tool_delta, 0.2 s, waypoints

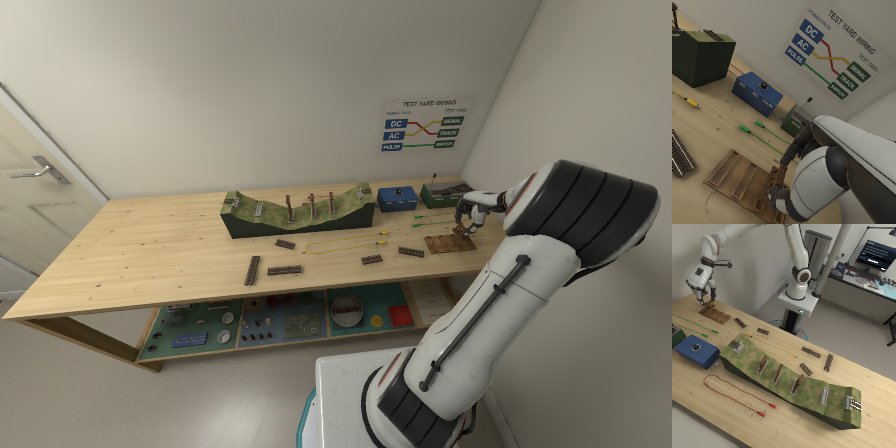R 484 619 591, 0 100 1, -11 -1 99, 22, tips 22 36 176, 22 97 178, 9 63 89, -14 60 80, -31 59 73. Base. Camera 726, 0 72 70, 100 0 0

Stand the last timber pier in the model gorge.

R536510463501500500485t501509498i501493499m500501499r500501499l501500500 B499500500
